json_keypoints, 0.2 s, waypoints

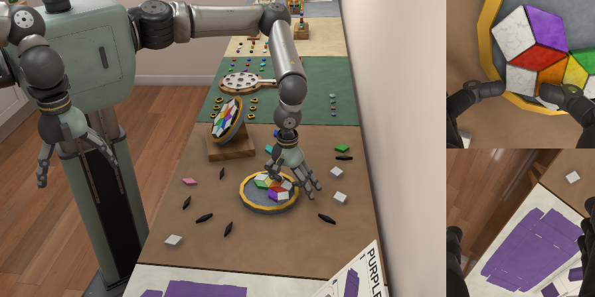R 398 -103 328, 0 0 -100, 0 100 0, 126, tips 0 -75 145, 23 74 147, 0 74 147, -23 74 147. L 419 441 35, 1 0 -100, -88 -47 -1, 32, tips 0 27 129, 23 -86 141, 0 -23 131, -23 -89 140. Base. Camera 1191 -153 851, -73 37 -57, 50 86 -8
{"right": {"points": [398.1, -103.0, 447.6, 397.8, -176.3, 327.7, 397.9, -30.2, 327.5], "thumb": [0.0, -75.3, 145.1], "index": [23.0, 73.6, 146.7], "middle": [0.0, 73.6, 146.7], "ring": [-23.0, 73.6, 146.7]}, "left": {"points": [418.1, 440.6, 155.3, 395.8, 428.5, 35.1, 442.0, 452.9, 35.5], "thumb": [0.0, 27.0, 128.8], "index": [23.0, -86.2, 140.9], "middle": [0.0, -22.9, 130.6], "ring": [-23.0, -89.2, 139.9]}, "base": [0.0, 0.0, 0.000]}

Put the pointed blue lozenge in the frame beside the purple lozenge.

{"right": {"points": [398.0, -103.3, 447.6, 397.8, -176.4, 327.7, 397.9, -30.3, 327.6]}, "left": {"points": [406.5, 447.3, 165.1, 385.1, 434.8, 44.7, 431.1, 460.6, 45.5], "thumb": [0.0, 26.8, 129.1], "index": [23.0, -97.2, 133.9], "middle": [0.0, -23.9, 130.6], "ring": [-23.0, -95.2, 135.9]}, "base": [-0.1, 0.0, 0.000]}
